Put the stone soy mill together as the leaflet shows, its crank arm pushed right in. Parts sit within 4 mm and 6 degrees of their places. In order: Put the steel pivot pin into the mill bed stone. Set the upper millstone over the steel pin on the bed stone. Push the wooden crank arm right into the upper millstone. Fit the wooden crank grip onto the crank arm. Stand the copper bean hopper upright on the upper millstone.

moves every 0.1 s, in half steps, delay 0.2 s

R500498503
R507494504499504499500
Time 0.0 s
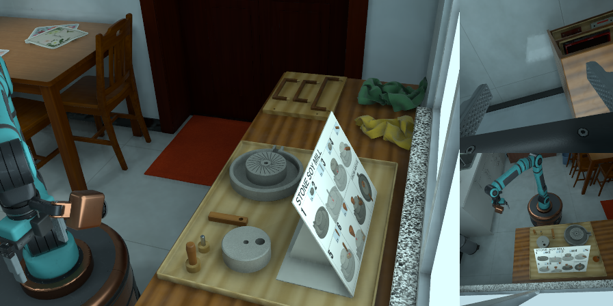C534 R393681430500600500543500590110

R517490505498510496500
R540482510500520492500
R565472515500534486500
R595462519500548480500
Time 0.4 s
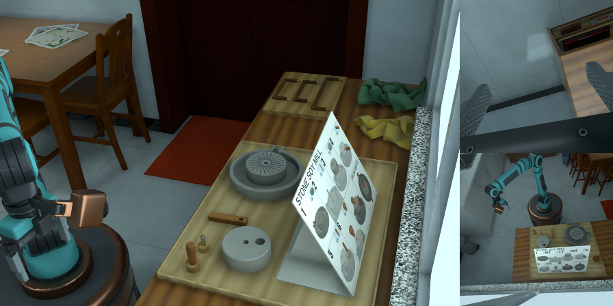C534 R396679430502600500548499588110

R615452521501558476500
R626448524505564472500
R632448524509566470500
R634448525512566470500
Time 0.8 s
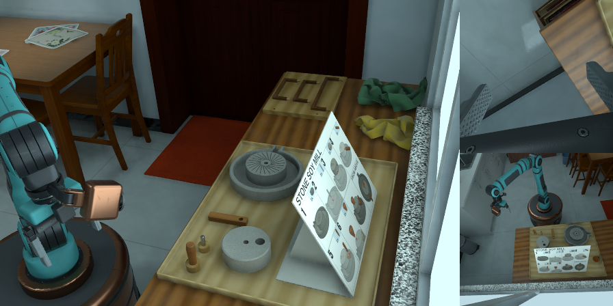C534 R415672433515599498573491567110

R635446526516566471500
R634444528520564470500
R634444528523564470500
R632446526528562468500
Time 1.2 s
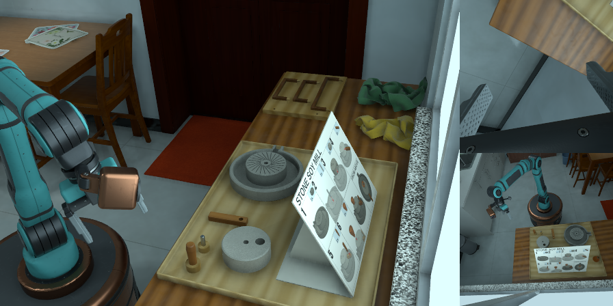C534 R439663437531595497591472531110

R634444528532560470500
R632444526536558471500
R632444526538558472500
R631446528542556474500
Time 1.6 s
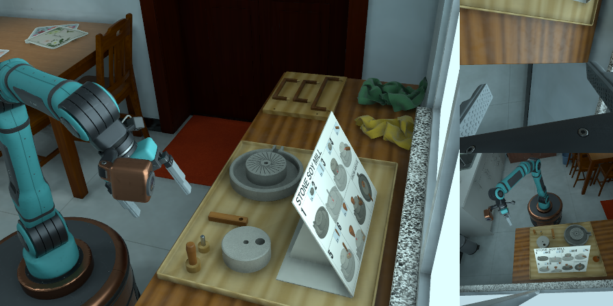C534 R460655440545589499589455495110

R628444528545554473500
R628446528548550476500
R628444528550548476500
R628444528553546479500
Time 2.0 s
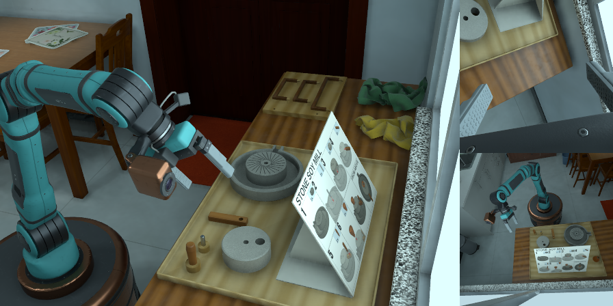C534 R486644445560580504570450449110

R625444528556544479500
R618448527553540482500
R604454524551534485500
R581462519539526488500
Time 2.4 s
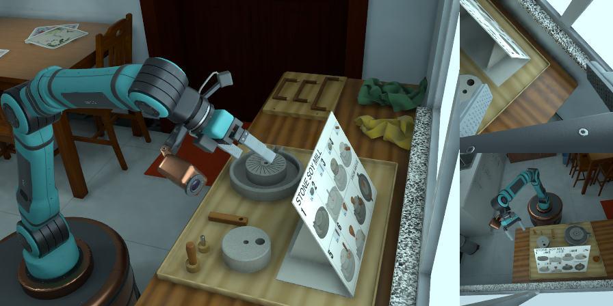C534 R509635449571569510545465418110

R556472514528516491500
R531482511517508494500
hold
R503496503
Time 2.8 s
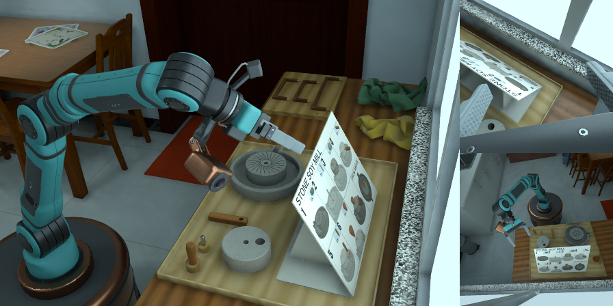C534 R521630452577563514533481407110

hold
hold
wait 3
R497494506
hold
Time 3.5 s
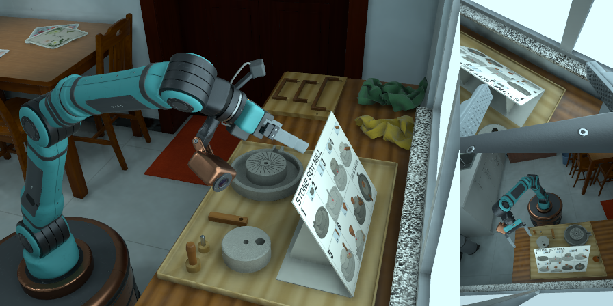C534 R522630452577562515532482407110

hold
hold
R497498503
R492504509496502502500
R483514515492502506500
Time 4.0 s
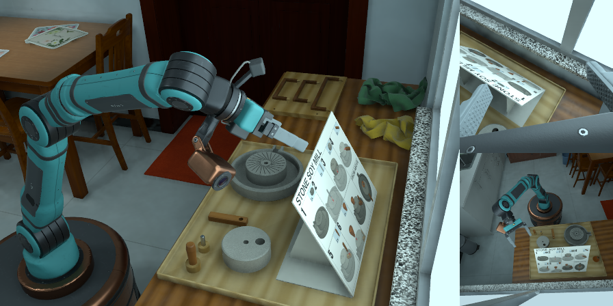C534 R521630452577562514532482407110

R468530528482504513500
R453550535474504519500
R438566548462502525500
R426578557455500529491
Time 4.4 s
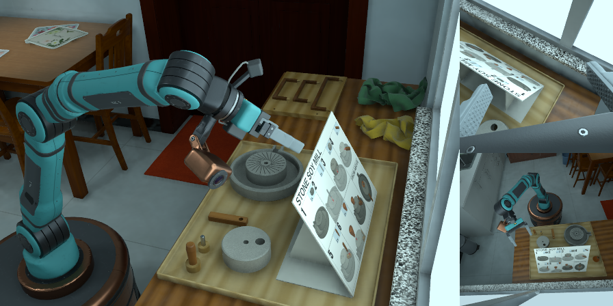C534 R519633454575565511532478408110

R422584561451498534500
R419588561448496534489
R421588560448492534500
R422588558447486535489
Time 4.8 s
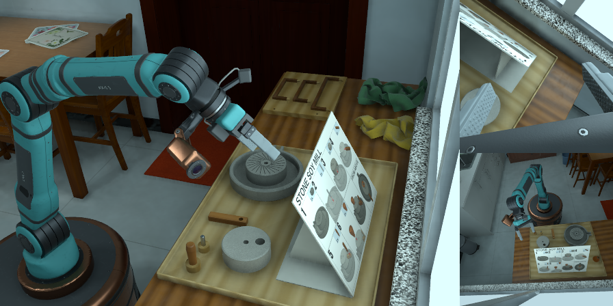C534 R506648464561578490538460417092

R422586558447482535500
R424586557446478534490
R424586557447474532500
R426586557447470532489
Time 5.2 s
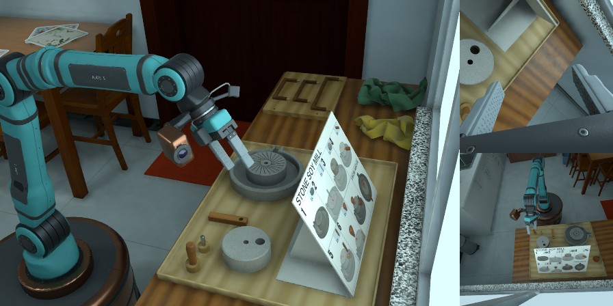C534 R494662473548583470552446434080

R431588555448466534500
R432588554450462532490
R436590552453460532500
R438588551454458531493
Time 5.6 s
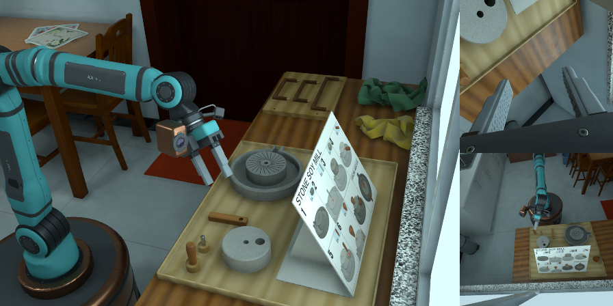C534 R480680485538577449575442468050

R443590548456456532500
R447590547457452531500
R452594542460450531500
R457594539461450529500
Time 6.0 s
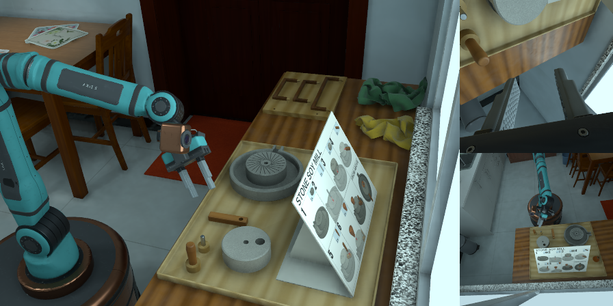C534 R469696494538568438589455506042

R467598529463448531500
R476598522465448531500
R489592512470452526500
R497580503476458522500
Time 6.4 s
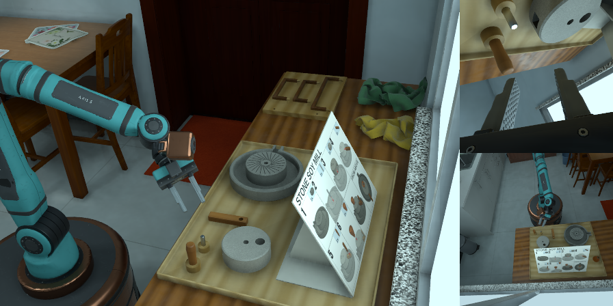C534 R462714500546560435588479543042

R501558499482468516500
R503536497489480512500
R503516497494490506500
hold
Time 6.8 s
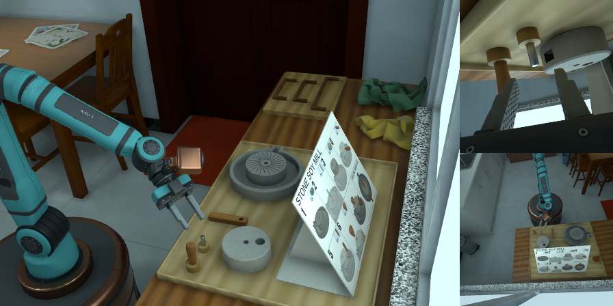C534 R462727501554558439576498565042

R499500499
hold
hold
hold
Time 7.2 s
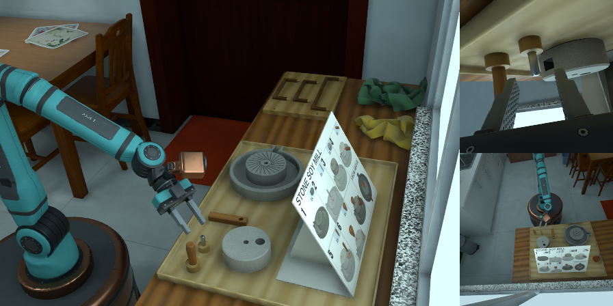C534 R462729500555558439574500567042

hold
R500496500
R500496497
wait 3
R500502497
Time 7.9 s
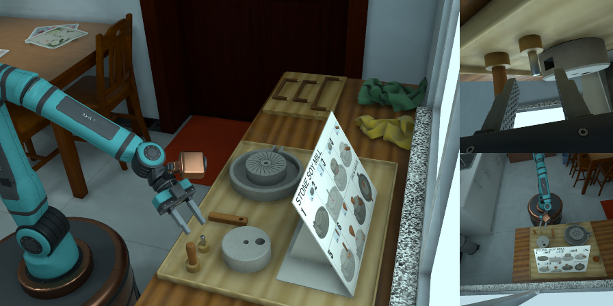C534 R463729500555558439574500567042

R505508491500498500489
R512516484
R519520477500500500493
R521522475
R519520477
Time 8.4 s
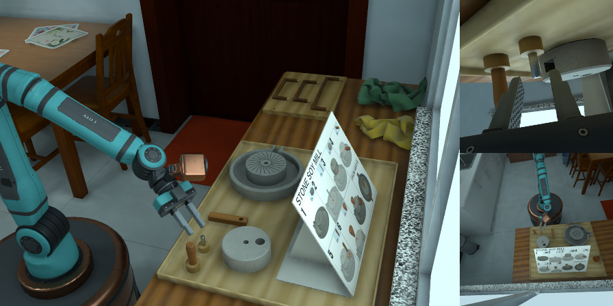C534 R464731498555558440574500568024

R514516483
R508508488
R503502494
hold
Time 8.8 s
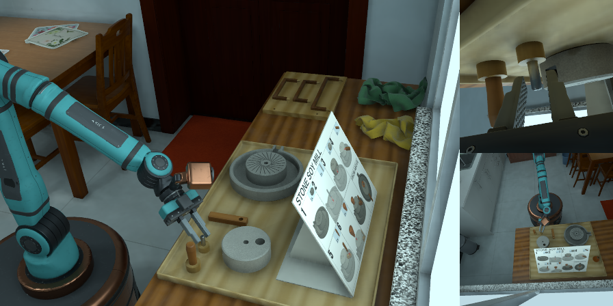C534 R468735494555558440574500567024

hold
R500498500500500500476
hold
hold
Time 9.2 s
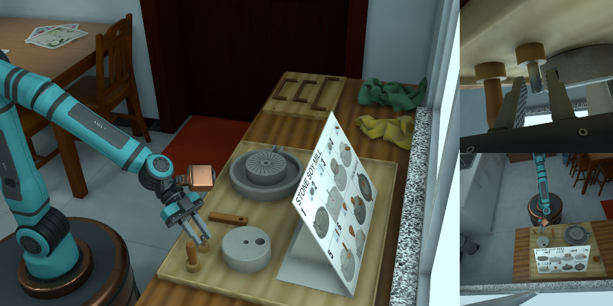C534 R468735494555558440574500567018

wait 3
R497492500
R497486500
R497472500
R499460501
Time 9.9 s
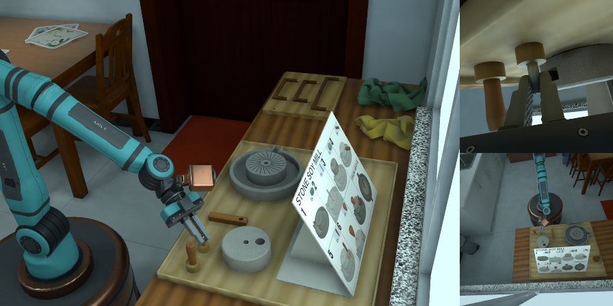C534 R468734494555558440574500567010

R503444508499498499500
R509434517
R518430534500494500500
R531432552500492500500
